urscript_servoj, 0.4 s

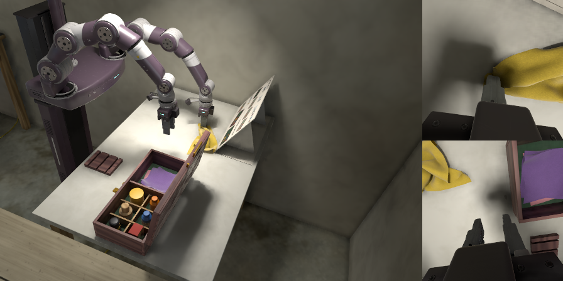R joints -13 33 24 82 -1 37 14, 512 -90 175, 8 0 -100, 1 -100 0, 34. L joints 2 71 9 63 1 36 7, 570 208 14, 2 0 -100, 17 -99 1, 0. Torso joints 764. Base. Camera 972 -1059 1060, -20 73 -66, 93 35 11
servoj([-0.2229, 0.5784, 0.4126, 1.4280, -0.0245, 0.6447, 0.2363]) # right
rq_move(162) # right
servoj([0.0400, 1.2415, 0.1523, 1.0959, 0.0088, 0.6315, 0.1195]) # left
rq_move(255) # left
set_torso([0.764])
set_base([0.000, 0.000, 0.0000])

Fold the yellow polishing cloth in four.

servoj([-0.2235, 0.5843, 0.4105, 1.4220, -0.0231, 0.6474, 0.2228]) # right
servoj([0.0431, 1.2502, 0.1542, 1.0930, 0.0013, 0.6348, 0.1291]) # left
rq_move(246) # left
set_base([0.000, 0.000, 0.0001])
